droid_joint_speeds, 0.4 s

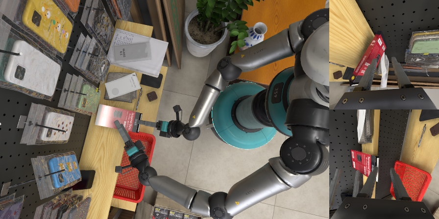R joints 47 -14 -88 59 -11 -73 0, 498 172 -11, 85 1 -53, -53 -1 -85, 37. L joints 45 50 -60 66 157 -32 171, 584 205 75, 68 -68 -26, 18 -18 97, 44. Torso joints 18. Camera 391 213 1002, 3 -12 -99, -98 -22 -1

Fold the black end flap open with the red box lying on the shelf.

[0.00, 0.00, 0.00, -0.01, 0.00, 0.00, 0.00, 0.54, 0.02, -0.21, 0.02, -0.27, -0.04, -0.07, -0.08, 0.45, 0.000]
